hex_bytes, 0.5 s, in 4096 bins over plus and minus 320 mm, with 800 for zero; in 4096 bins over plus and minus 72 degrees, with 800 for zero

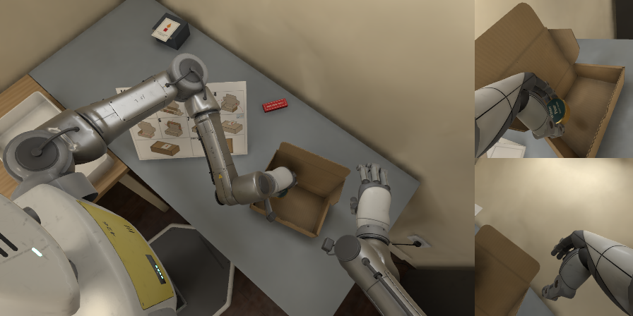R 298 704 191, 16 82 55, 22 -58 79, 69, tips 12 8 134, 25 93 136, 6 94 135, -11 94 131. L 126 909 232, 0 100 0, -83 0 -56, 51, tips 13 -16 134, 25 -82 136, 6 -82 136, -11 -76 131. Base. Camera 1026, -1 93 35, 100 2 0

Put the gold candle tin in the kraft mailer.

80080080080080080055F8008008008008008008008008008008008008108049747FE7FB7F1A71800800800800800800800800800800800800800800800
